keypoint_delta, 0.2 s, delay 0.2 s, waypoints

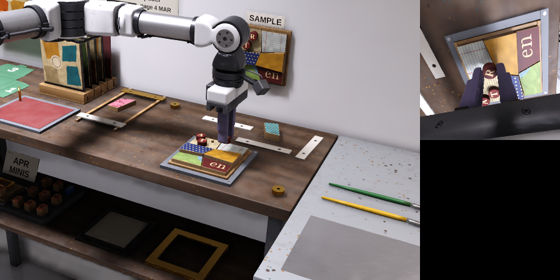R 59 529 1096, 1 100 -1, -44 0 -90, 21. Camera 592, 2 44 90, 100 -5 0

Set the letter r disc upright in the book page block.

R474504544481500483519500517
